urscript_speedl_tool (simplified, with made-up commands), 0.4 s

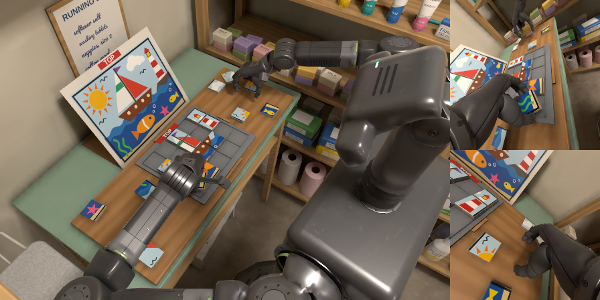R 84 841 888, -2 100 1, -86 -3 51, 60, tips 15 9 124, 24 84 126, 6 84 125, -10 40 66, -21 39 59. L -75 834 518, 0 100 9, -9 9 -99, 47, tips 15 -14 124, 23 -77 126, 6 -77 126, -10 -41 57, -22 -41 52. Base. Camera 911, 1 80 60, 100 -1 0

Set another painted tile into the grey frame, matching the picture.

right: speedl(in_tool([-0.144, 0.024, 0.015, 0.04, 0.00, -0.02]), a=5)
right: rq_move(95)
right: set_thumb([0.000, 0.000, 0.000])
right: set_index([0.000, 0.000, 0.000])
right: set_middle([0.000, 0.000, 0.000])
right: set_ring([0.000, 0.000, 0.000])
right: set_little([0.000, 0.000, 0.000])
left: speedl(in_tool([0.003, -0.002, 0.014, 0.06, 0.11, 0.90]), a=5)
left: rq_move(167)
left: set_thumb([0.000, 0.000, 0.000])
left: set_index([0.000, 0.000, 0.000])
left: set_middle([0.000, 0.000, 0.000])
left: set_ring([0.001, -0.002, -0.002])
left: set_little([0.000, 0.000, 0.000])
set_base([0.000, 0.000, 0.000])
